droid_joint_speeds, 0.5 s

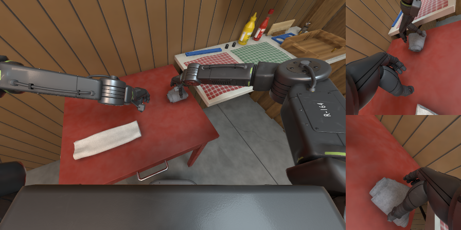R joints 87 24 -109 86 57 -39 51, 598 -18 851, 3 2 -100, 86 51 4, 81, tips 12 -10 103, 17 87 105, 3 88 106, -11 89 102, -23 85 88. L joints 111 48 -126 132 46 -54 82, 450 126 914, 0 0 -100, -95 32 0, 41, tips 12 -13 105, 18 -66 105, 3 -66 105, -10 -66 102, -24 -68 91. Torso joints 690. Base. Head 0 57. Camera 124 1 1346, 54 0 -84, 0 -100 0

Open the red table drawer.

[-0.09, -0.04, -0.04, -0.08, -0.10, 0.08, 0.05, 0.00, 0.000, 0.000, 0.000, 0.000, 0.000, 0.000, 0.000, 0.000, 0.000, 0.000, 0.000, 0.000, 0.000, 0.000, 0.000, -0.01, 0.00, 0.00, 0.00, -0.01, 0.00, 0.01, 0.50, 0.000, 0.000, 0.000, 0.000, 0.000, 0.000, 0.000, 0.000, 0.000, 0.000, 0.000, 0.000, 0.000, 0.000, 0.000, 0.003, 0.000, 0.000, 0.000, 0.00, 0.00]
